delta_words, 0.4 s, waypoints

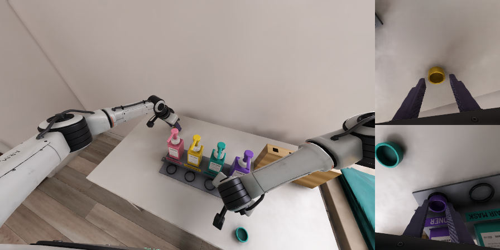R 187 557 172, 30 91 29, -69 0 72, 38. L -74 552 539, 24 91 35, -81 0 58, 54. Base. Camera 587, 0 71 71, 100 0 0

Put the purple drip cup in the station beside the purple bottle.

R right 0 tipaway 0 close 3 L right 1 down 10 tipaway 0 B500500500
